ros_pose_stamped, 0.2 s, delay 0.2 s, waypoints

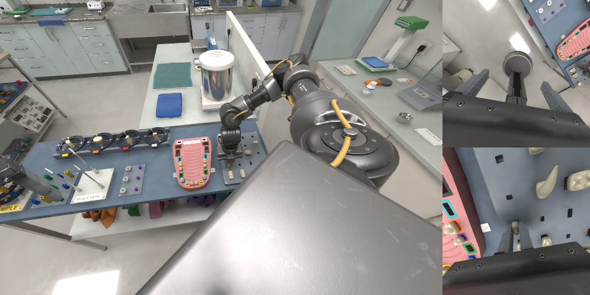R 376 -397 37, 0 0 -100, -62 -79 0, 13. L 370 112 463, 0 0 -100, 0 -100 0, 110. Base. Head -47 52. Camera 102 -55 717, 43 -45 -78, -73 -69 0
right_pose: {position: {x: 0.3757, y: -0.3970, z: 0.0369}, orientation: {x: 0.945, y: -0.326, z: 0.000, w: 0.002}}
right_gripper: {position: 0.0131}
left_pose: {position: {x: 0.3704, y: 0.1119, z: 0.4628}, orientation: {x: 1.000, y: 0.001, z: 0.000, w: 0.000}}
left_gripper: {position: 0.1100}
base: {forward: 0.0000, left: 0.0000, turn_left: 0.000}
head: {pan: -0.813, tilt: 0.901}

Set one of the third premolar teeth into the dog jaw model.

right_pose: {position: {x: 0.3771, y: -0.3957, z: 0.0449}, orientation: {x: 0.946, y: -0.323, z: -0.001, w: -0.001}}
right_gripper: {position: 0.0000}
left_pose: {position: {x: 0.3709, y: 0.1113, z: 0.4625}, orientation: {x: 1.000, y: 0.001, z: 0.000, w: 0.000}}
base: {forward: 0.0001, left: 0.0000, turn_left: 0.000}
